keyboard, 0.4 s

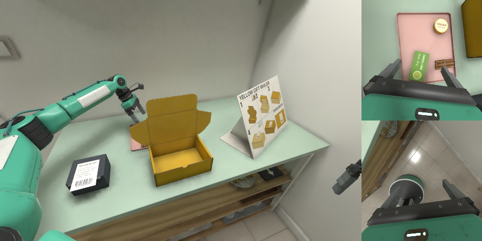R 469 369 197, 0 100 0, 94 0 -35, 110. L -213 440 668, 43 90 -2, 4 -4 -100, 110. Base. Head 21 34. Camera 533, 0 57 82, 100 0 0

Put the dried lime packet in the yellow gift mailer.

L> a3 f2 w2 i2 e4 l1
